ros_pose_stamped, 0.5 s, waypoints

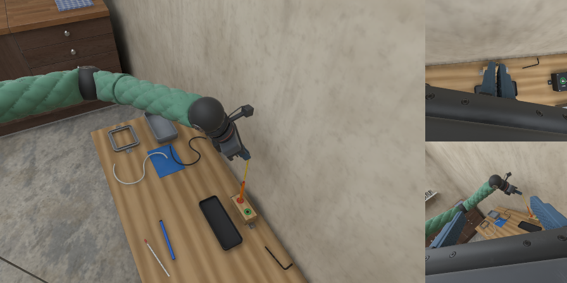R 509 -368 553, 61 79 -7, 75 -60 -28, 110. L 881 -10 298, 54 -17 -82, -30 -95 0, 5. Camera 520 -444 956, 34 58 -74, 88 -46 3
right_pose: {position: {x: 0.5088, y: -0.3680, z: 0.5528}, orientation: {x: -0.695, y: -0.227, z: -0.563, w: 0.385}}
right_gripper: {position: 0.1100}
left_pose: {position: {x: 0.8812, y: -0.0103, z: 0.2981}, orientation: {x: 0.944, y: -0.144, z: 0.293, w: 0.045}}
left_gripper: {position: 0.0051}

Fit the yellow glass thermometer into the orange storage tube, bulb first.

right_pose: {position: {x: 0.5089, y: -0.3679, z: 0.5528}, orientation: {x: -0.695, y: -0.228, z: -0.563, w: 0.385}}
left_pose: {position: {x: 0.8810, y: -0.0102, z: 0.2842}, orientation: {x: 0.944, y: -0.144, z: 0.293, w: 0.045}}
left_gripper: {position: 0.0061}
